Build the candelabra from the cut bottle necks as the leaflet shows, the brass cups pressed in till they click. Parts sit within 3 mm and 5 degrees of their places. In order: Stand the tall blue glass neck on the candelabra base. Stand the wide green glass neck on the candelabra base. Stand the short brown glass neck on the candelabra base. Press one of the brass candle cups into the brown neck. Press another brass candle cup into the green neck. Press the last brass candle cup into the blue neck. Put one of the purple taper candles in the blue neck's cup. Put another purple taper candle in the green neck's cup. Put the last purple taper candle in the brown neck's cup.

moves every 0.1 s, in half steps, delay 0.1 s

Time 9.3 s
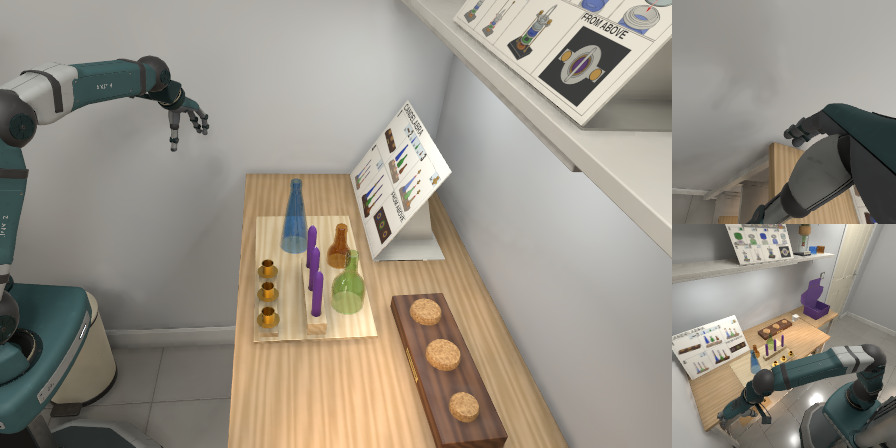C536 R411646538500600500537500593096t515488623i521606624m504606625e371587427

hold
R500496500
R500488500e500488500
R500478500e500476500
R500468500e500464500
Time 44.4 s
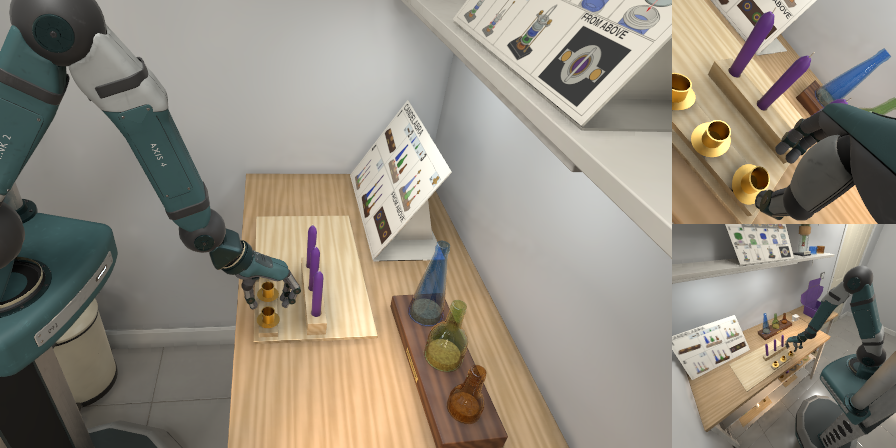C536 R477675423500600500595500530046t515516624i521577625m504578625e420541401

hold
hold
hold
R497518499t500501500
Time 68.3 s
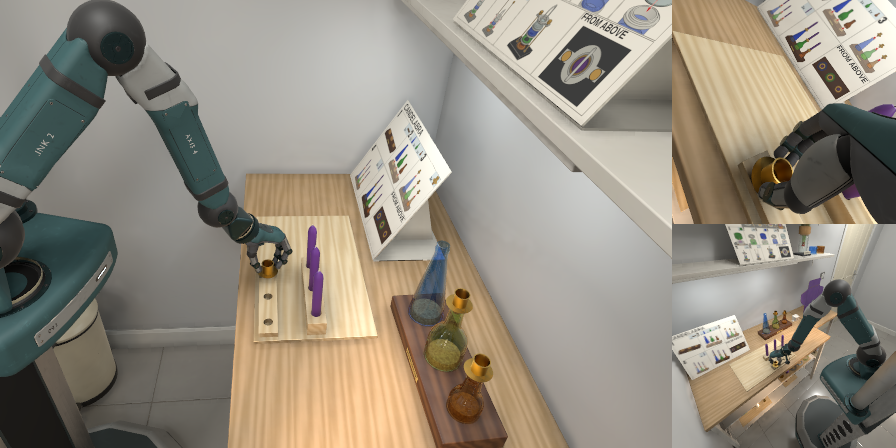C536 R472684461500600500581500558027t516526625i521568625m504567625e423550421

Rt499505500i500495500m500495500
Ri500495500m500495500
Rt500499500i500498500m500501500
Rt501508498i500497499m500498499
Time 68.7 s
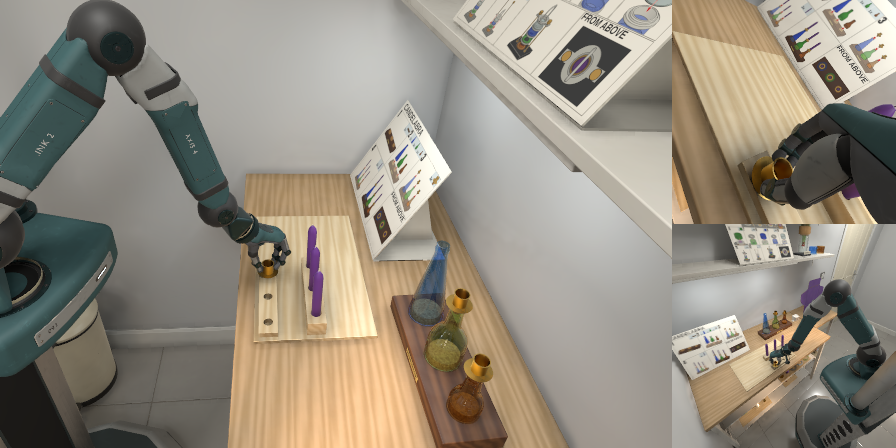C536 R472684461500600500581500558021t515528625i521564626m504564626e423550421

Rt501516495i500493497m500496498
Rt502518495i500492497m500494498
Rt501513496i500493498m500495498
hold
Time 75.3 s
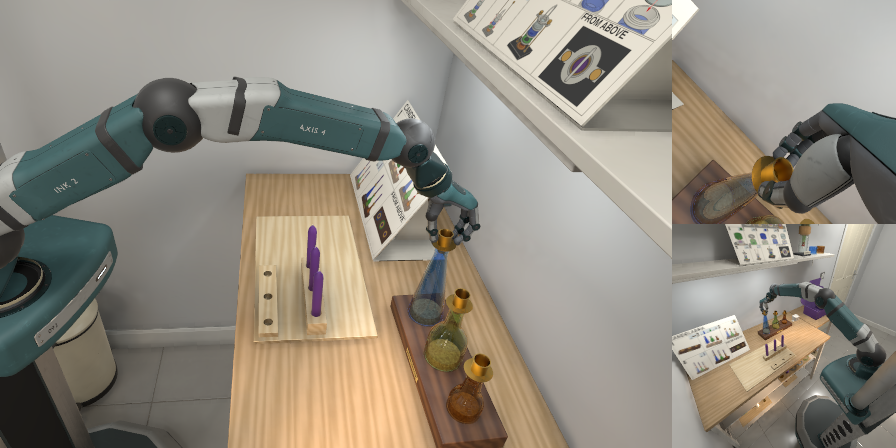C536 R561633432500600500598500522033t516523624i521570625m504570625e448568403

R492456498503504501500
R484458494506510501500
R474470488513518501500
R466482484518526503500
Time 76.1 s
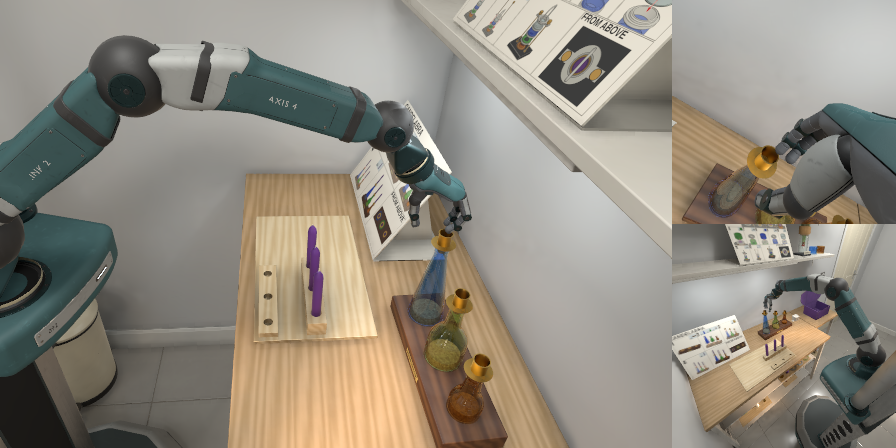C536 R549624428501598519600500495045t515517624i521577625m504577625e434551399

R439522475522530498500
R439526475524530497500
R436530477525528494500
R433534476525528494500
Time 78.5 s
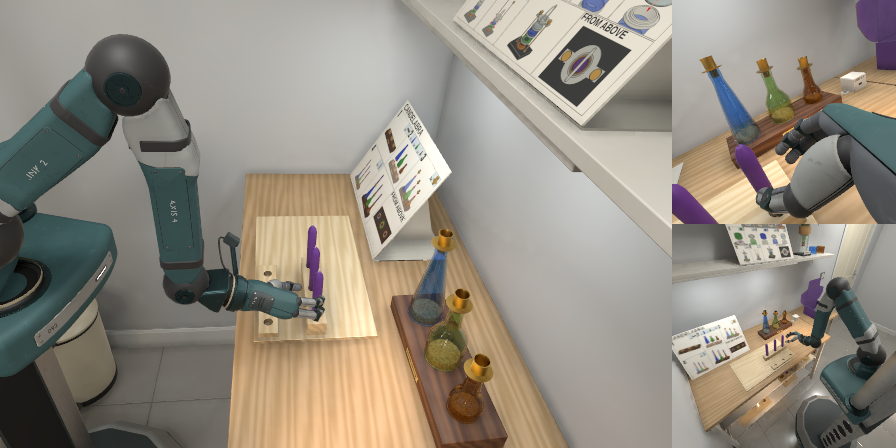C536 R497667420553550568579500438038t516522624i521574625m504575625e438555399

R519518526t500509499i499495500m500497500
R517516523500496500500t499500500i500499500m500499500
R512512516500496500500t500507498i500494499m500496499
R506506510t500497500i500499500m500497500
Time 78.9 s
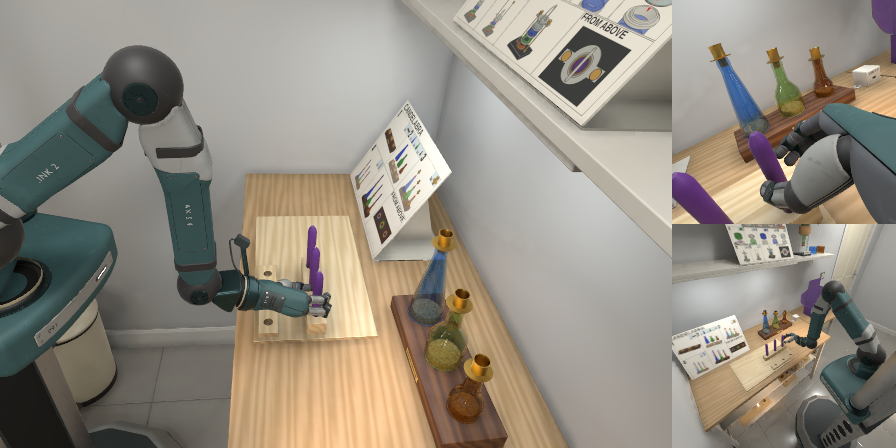C536 R501670425551550570581500441031t515526624i521571625m504572625e441558402

R502502503t500506499i500497500m500498500
Rt501512497i500493498m500497499
Rt500500501i500499500m500499500
R499500498t500503500i500496500m500497500
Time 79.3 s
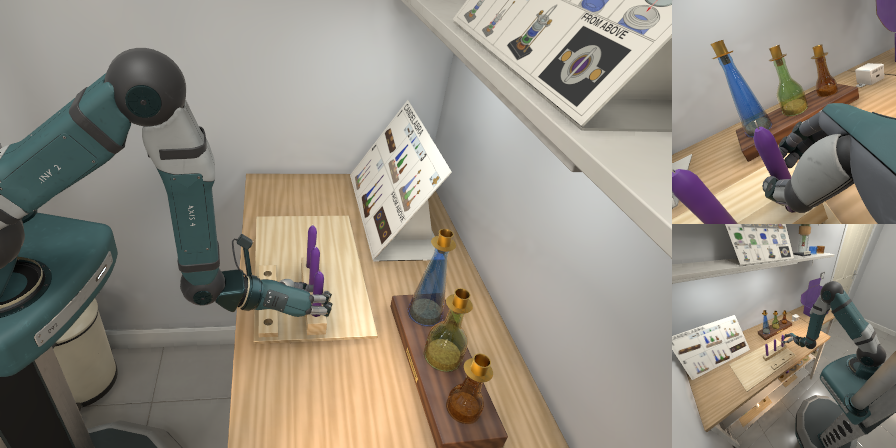C536 R501670426551550570581500441019t516533622i521565624m504569624e441559402

Rt501509497i500493498m500495499
Rt502517494i499488497m500492498
Ri499489497
Rt501514496
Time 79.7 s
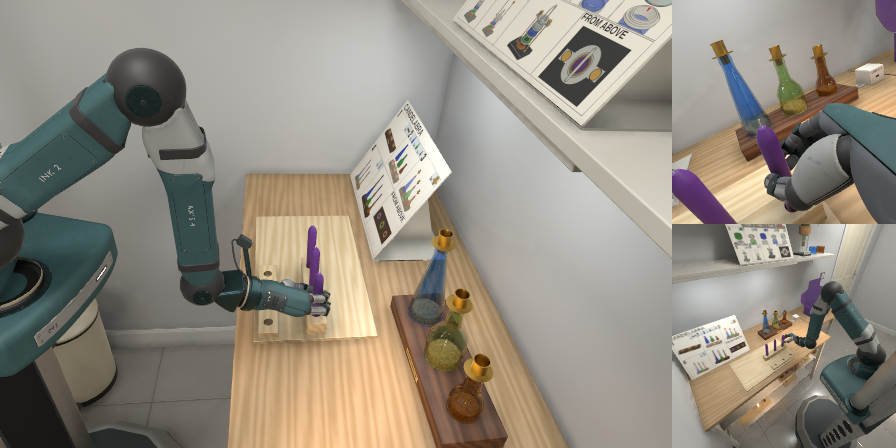C536 R501670426551550570581500441015t516535622i521563624m504565624e441559402

Ri500489497m500495499
Rt501515495i500488496
Rt501516495i500487496m500494498
hold
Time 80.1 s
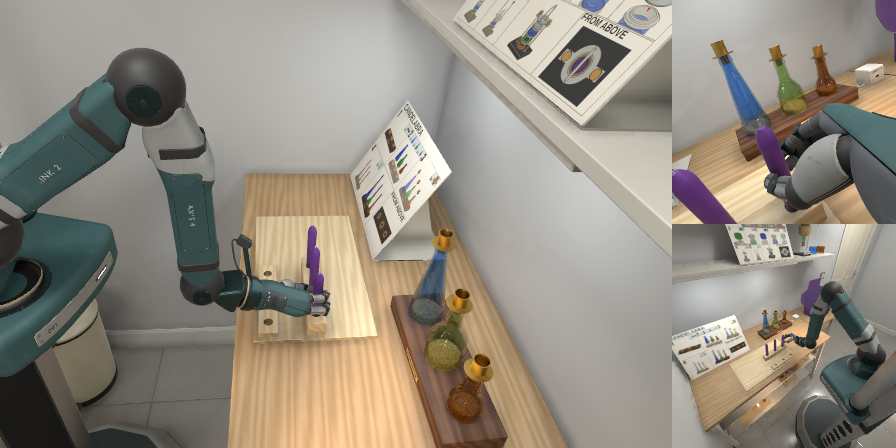C536 R501670426551550570581500441014t516535623i521563624m504564624e441559402

hold
R500480500
R500460500
R500444500
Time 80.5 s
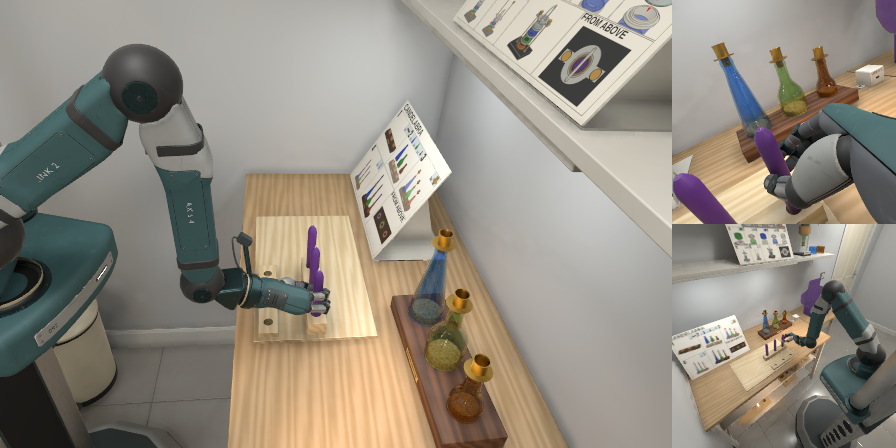C536 R501668426551550570581500441014t515534623i521562625m504564624e440558402

R502438499
R510430501
R520424502500500500500
R541420505
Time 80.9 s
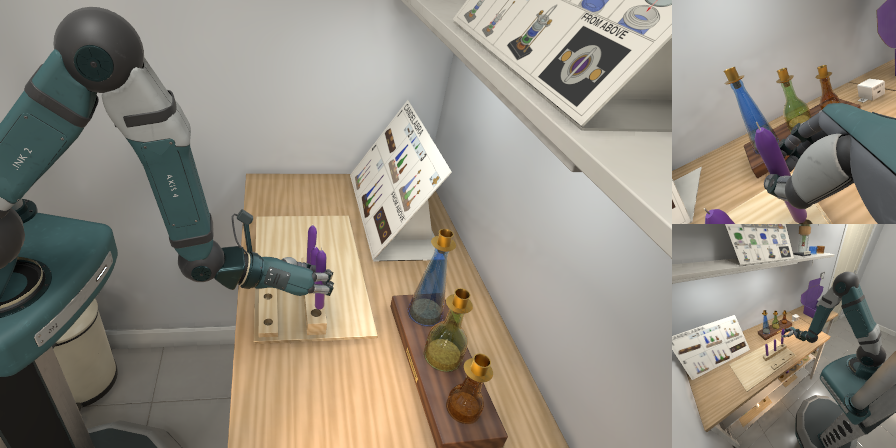C536 R503652426551550570581500441014t515534623i521562624m504564624e426545399

R563420505500502500500
R575422507
R577422505500502500500
R577422505
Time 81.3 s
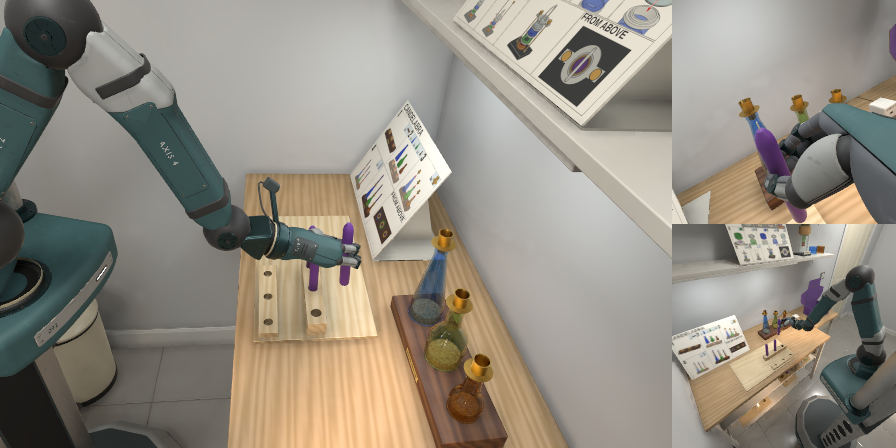C536 R515638427552550570580500440014t515534623i521562624m504564624e420540397

R577424505500502500500
R579424504
R579426504
R580426503499502498500
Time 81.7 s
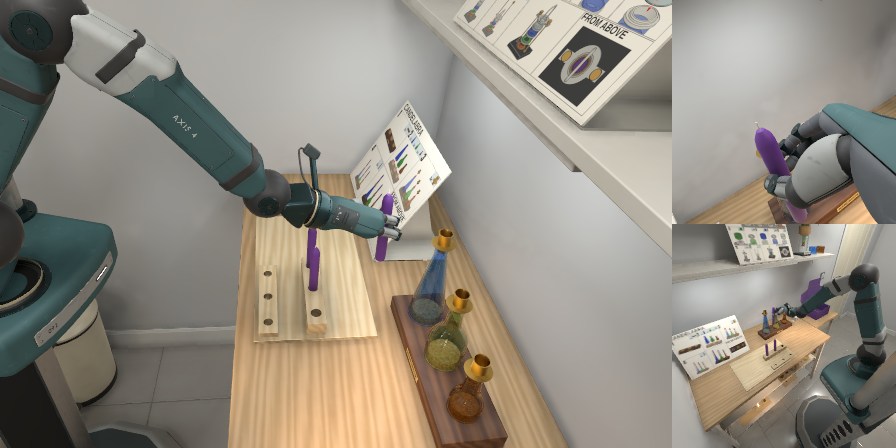C536 R532622429552550569579500439014t515534623i521562624m504564624e417538396

R581426505
R581426505
R579430504500502500500t503517494
R570442503
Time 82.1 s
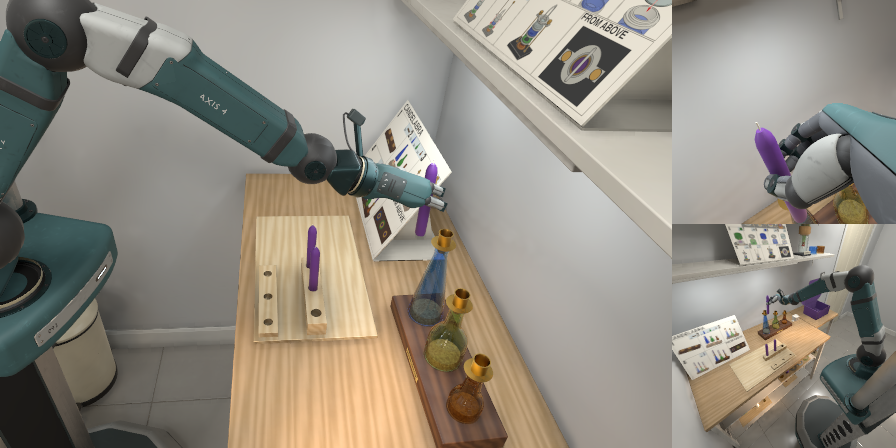C536 R551605431553550568579500439014t515534623i521562624m504564624e422541396

R559460500502502499500
R542488499
R525510498
R511514498
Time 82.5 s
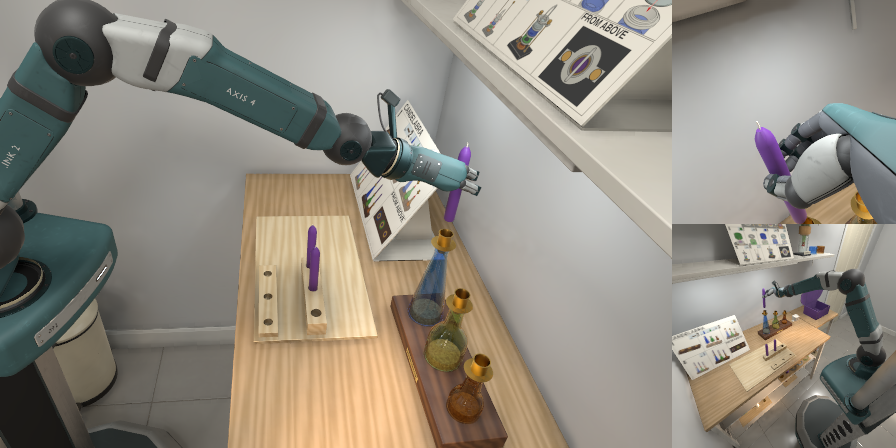C536 R560601431554550568578501438014t516534623i521562624m504564624e427544397

hold
hold
hold
hold
R497512499
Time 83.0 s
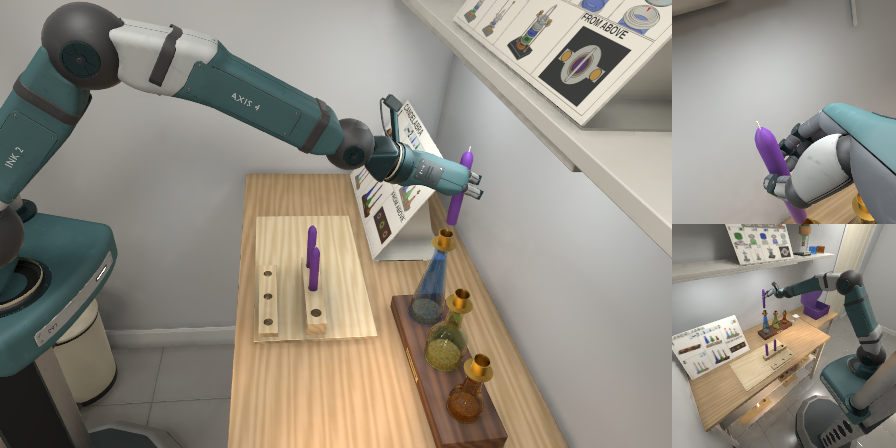C536 R560602431554550568578500438014t516534623i521562624m504564624e428546397

R494524499
R494532499
R497532499
R497532499
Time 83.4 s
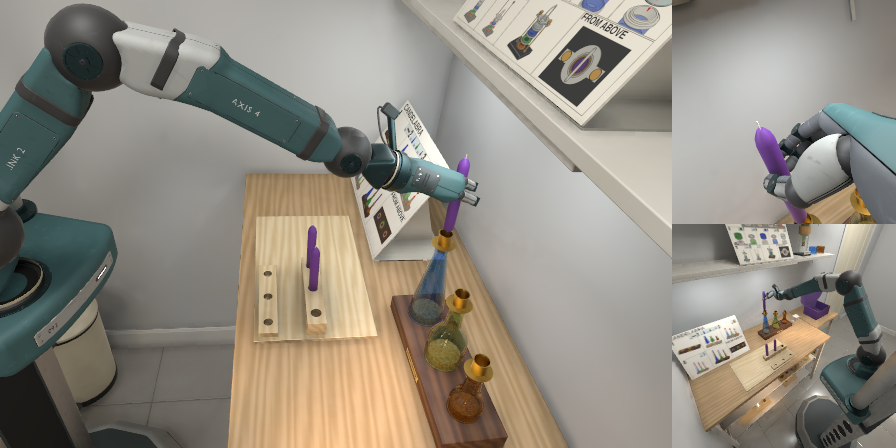C536 R560607431554550568578500438014t516534623i521562624m504564624e429547397

R497530499
R500528500
R500526500
R500516500
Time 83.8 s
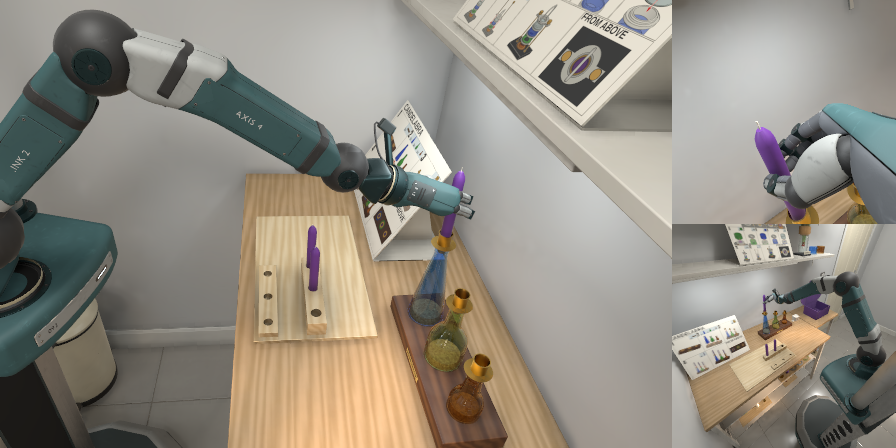C536 R559612431554550568578500438014t516534623i521562624m504564624e431548397

hold
hold
Rt501509497i499494498m500497499
Rt499500500i500499500m500499500
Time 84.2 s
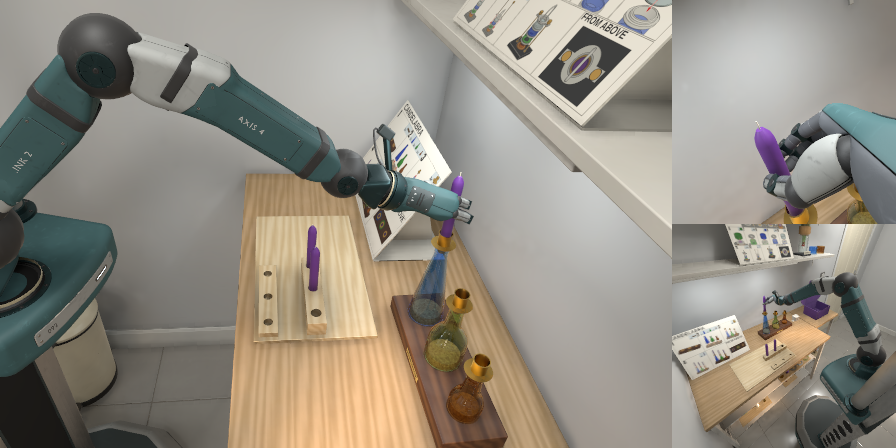C536 R559614431554550568578500438014t516534623i521562625m504564624e432549398

Rt500498500i500502500m500502500
Rt500496500i500504500m500504500
Rt500493500i500507500m500507500
Rt499492501i500507501
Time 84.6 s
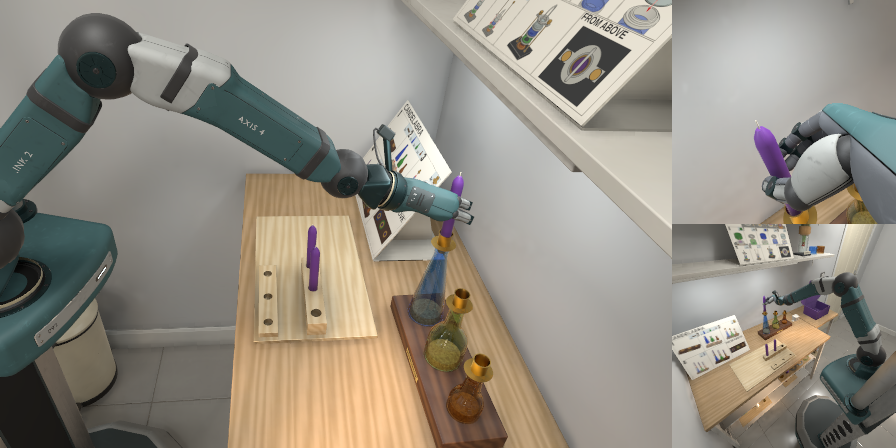C536 R559615431554550568578500438021t516531623i521565625m504567624e432549398

Ri500504501m500503501
hold
R496496493t500492500i500506500m500506501
R486488483500502500500
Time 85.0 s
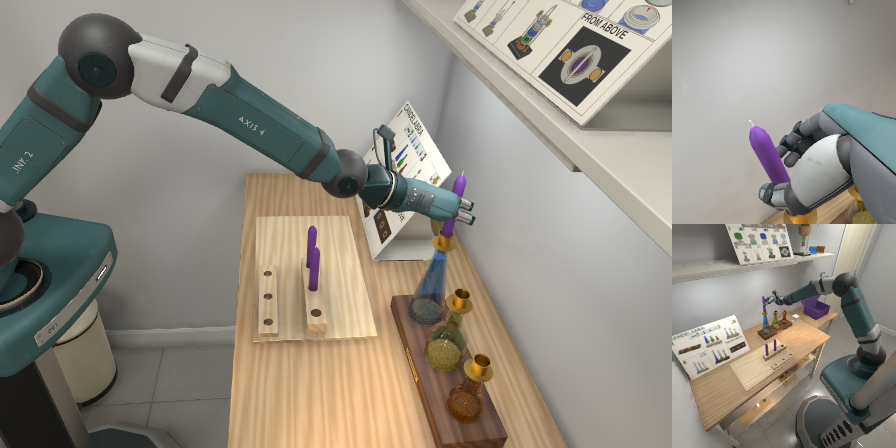C536 R559615431554550568578500438033t515524624i521571626m504571625e432549398

R473480472500504500500
R461480465500504500500
R448498471
R435526484
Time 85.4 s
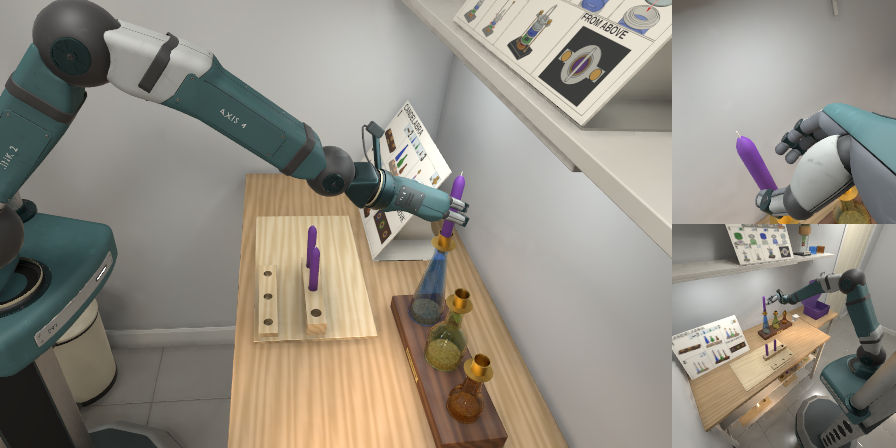C536 R552612424556550566577500436045t515517624i522577625m504577626e425543395

R424550496
R419564507500496500500
R417570511
R416572513500494500500
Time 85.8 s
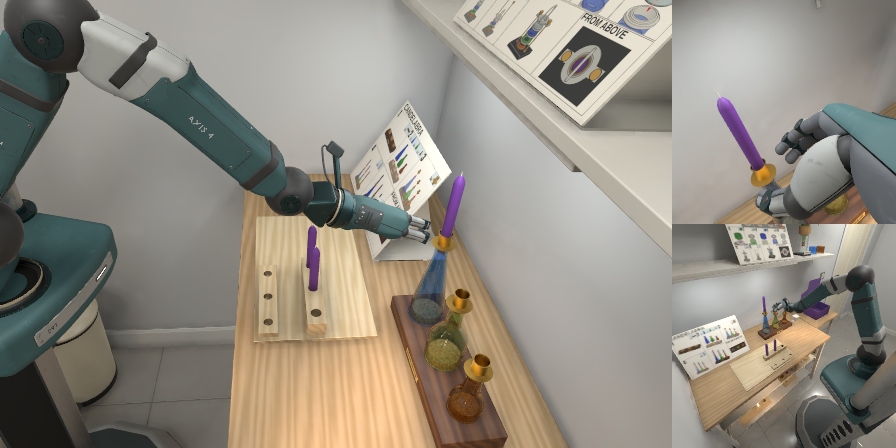C536 R535624424555549567578500437045t515517624i522577625m504577626e420540395

R417572515
R417574515501494502500
R418576517499494503500
R419576518498492501500
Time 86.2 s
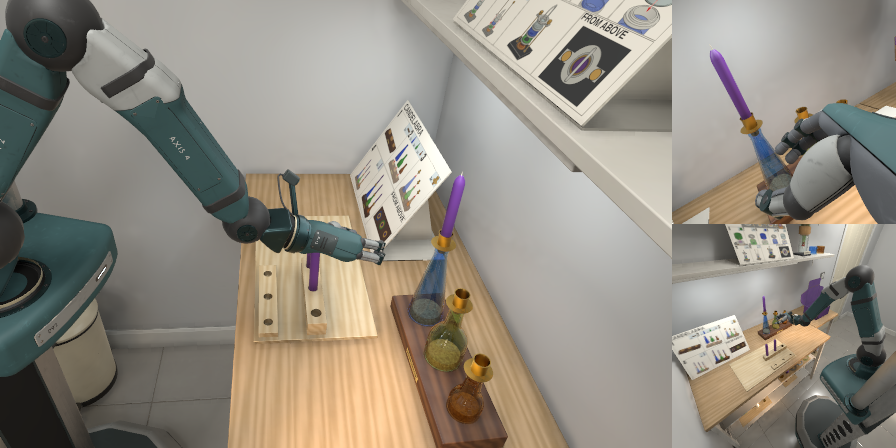C536 R520637426553550569579500439045t515517624i522577625m504577626e420540396

R419576518500492500500i500501500
R420574516500492500500
R425574520501492502500
R432572524501492502500
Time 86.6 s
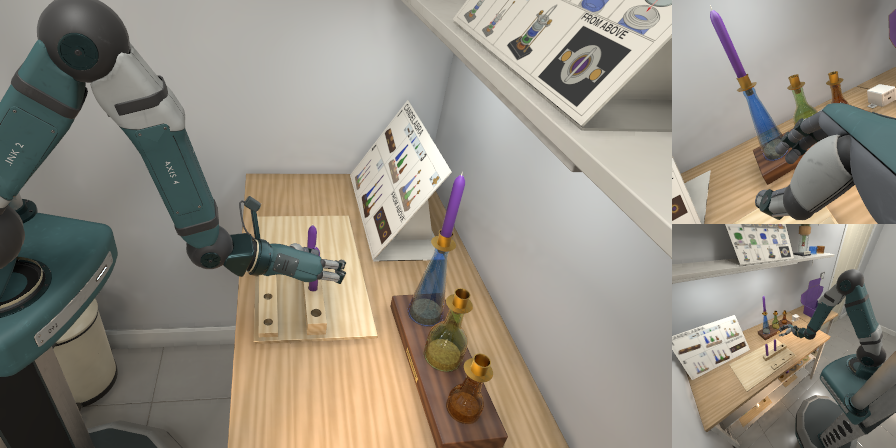C536 R503653429549550571582500443046t515517624i522577625m504577626e426544400

R452562528500492500500
R477546531500492500500
R497528525500494500500
R502512515
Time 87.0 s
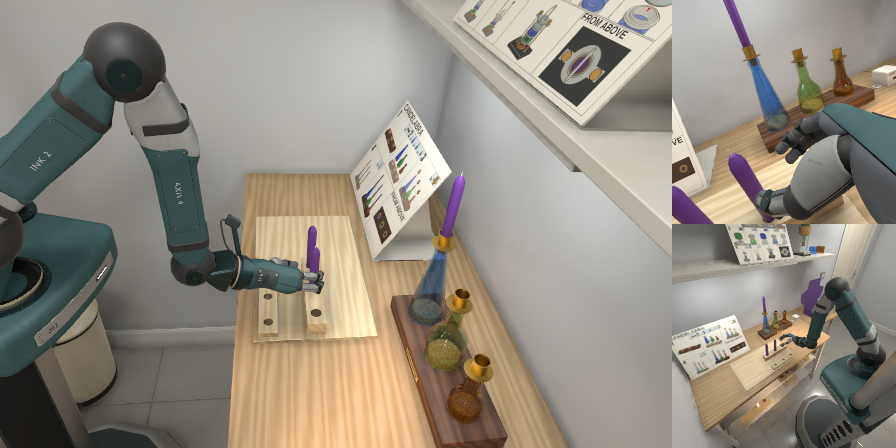C536 R495665435545550574586500449046t515517624i522577625m504577626e435554406

hold
hold
hold
R505508511500498500500t500503500i499498500m500498500
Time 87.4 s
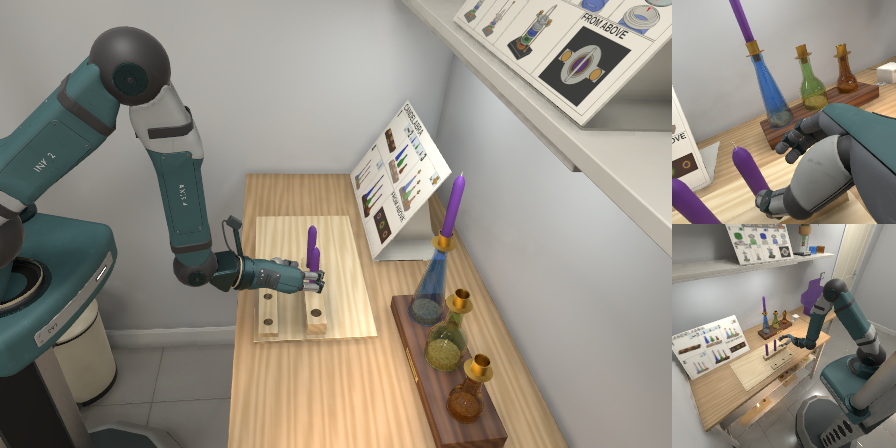C536 R495665436544550574586500449046t515517624i522577625m504577626e435554407

R510514522500496500500t500509499i499494499m500496499
R513518527500496500500t500505500i500495500m500495500
R514518529500496500500t500505499m500497499
R512516523500496500500t500501500i500497500m500496500
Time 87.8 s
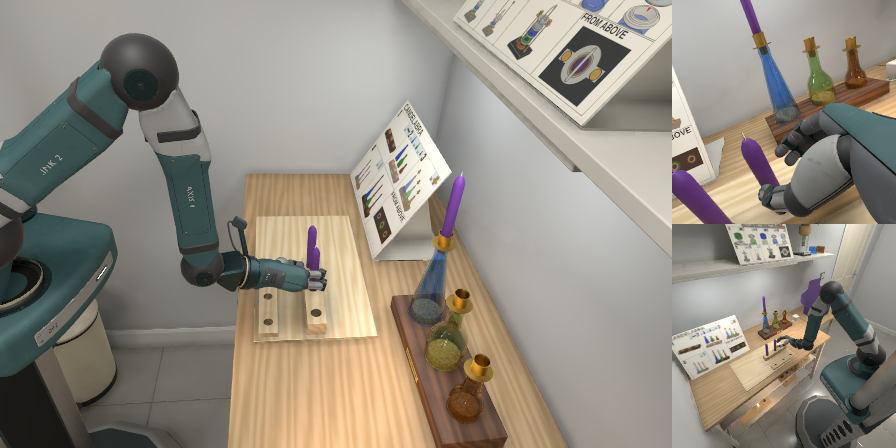C536 R497669441542550576588500452035t515523624i521572625m504572625e438558410

R509510518t500505499i500496499m500498499
R504506510500498500500t500500501i500498500m500498500
Rt500505500i500496500m500498500
Rt500497501i500502501m500501501
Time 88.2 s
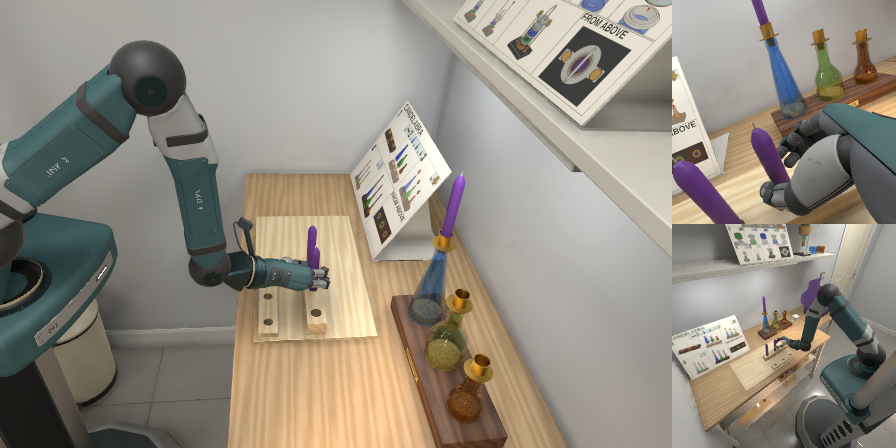C536 R498670444541550576588500453030t515525624i521569625m504570625e439559411

Rt500506499i500496499m500498500
Rt500502500i500496500m500496500
Rt500503500m500495500
Rt500502501i500497501m500496501
Ri500496500m500495500
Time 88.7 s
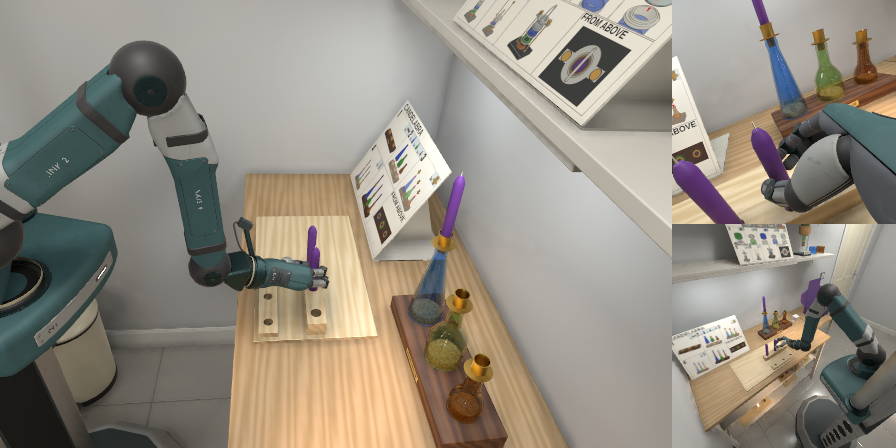C536 R498670444541550576588500453022t515529624i521565625m504566625e439560411

Rt500503500i500495500m500495500
Rt500504500i500494500m500494500
Rt500501500i500499500m500499500
Rt500510497i500495498m500498498
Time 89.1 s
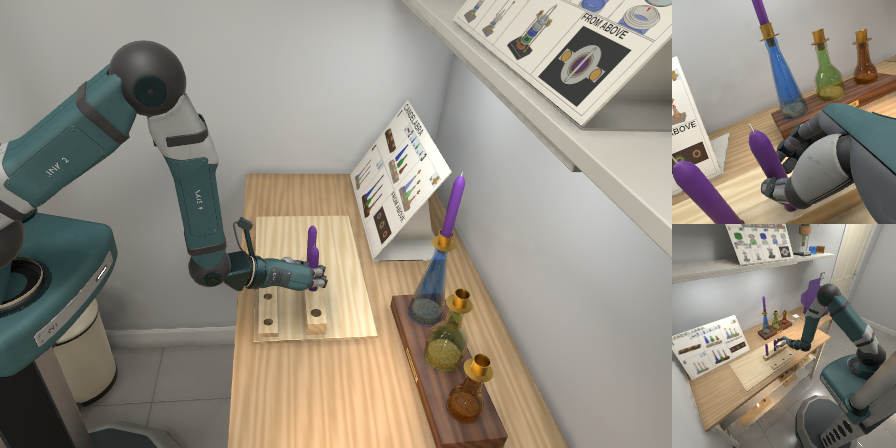C536 R498670444541550576588500453017t515530625i521561626m504561626e439559411

Rt501519494i499490496m501496497
Rt502523492i499486495m501493497
hold
Ri499485494m500492497
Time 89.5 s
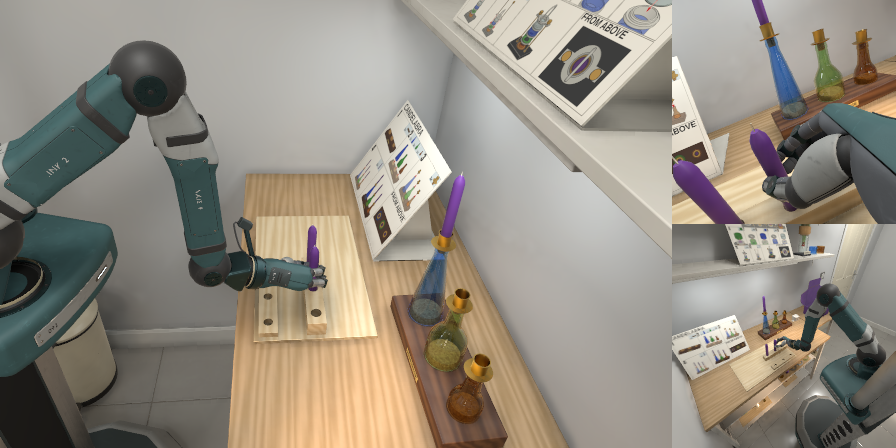C536 R498670444541550576588500453015t515532624i521561625m504561625e439560411

hold
hold
R500478500
R500456500
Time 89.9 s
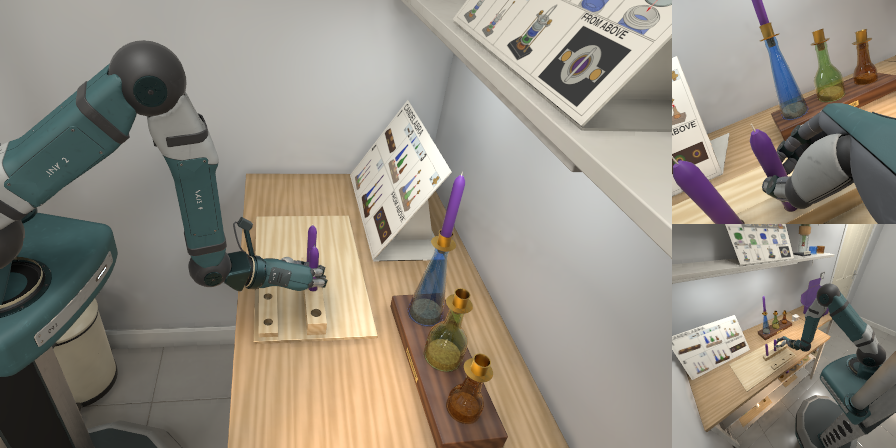C536 R498670444541550576588500453014t515532624i521560625m504561625e438558411

R500440500
R502436499
R513430491500502500500
R529426482500506500500
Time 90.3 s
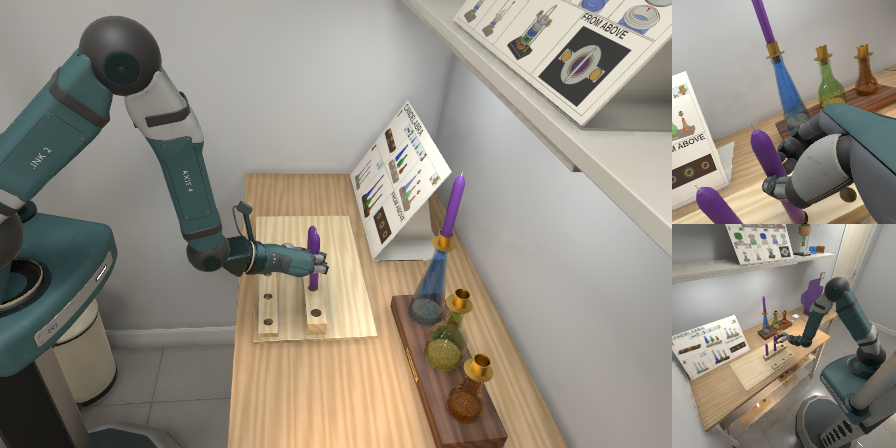C536 R499659444541550576588500453014t515532624i521560625m504561625e431550408

R551428468500510500500
R571434455500514500500
R582438450500514500500
R584440446500514500500
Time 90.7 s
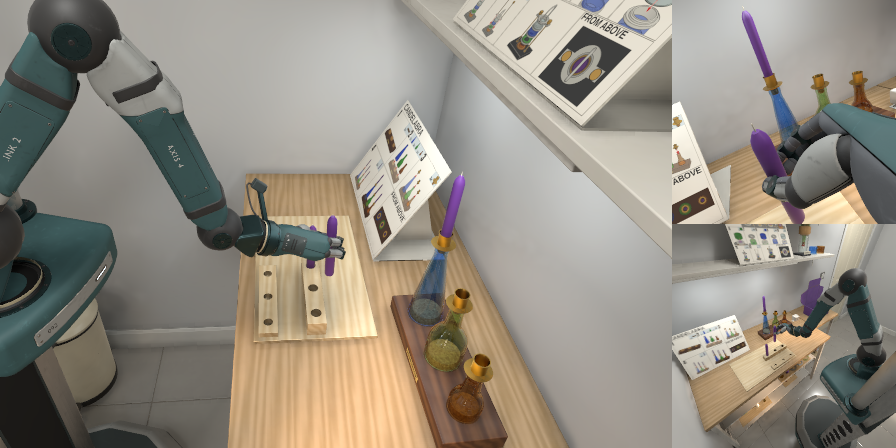C536 R511643437547550573584500446014t515532624i521560625m504560625e421541400

R585440443500514500500
R584442442500514500500
R587442442500514500500
R587442442499512498500
